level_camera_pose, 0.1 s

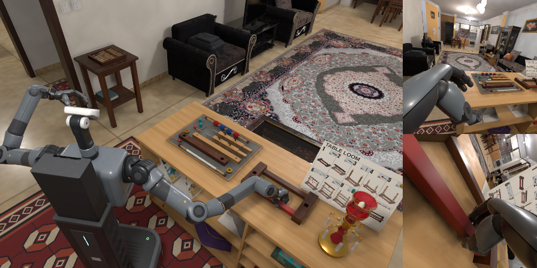R 446 1200 800, 33 90 -29, 68 0 74, 24, tips 16 27 123, 25 67 124, 6 68 124, -13 42 57. L -649 863 1197, 67 66 -34, -57 18 -80, 55, tips 17 -11 124, 27 -83 125, 6 -83 125, -16 -83 121. Base. Camera 1223, 1 66 75, 100 -2 0
R612800450533590471568500574024t500500500i500500500m500500500r500500500 L338716549567566466443518420055t500500500i500500500m500500500r500500500 B500500500

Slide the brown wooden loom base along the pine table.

R611800450532590470569500573009t503526491i499487496m500487495r500500499 L338716549567566466443518420056m500499500r500499500
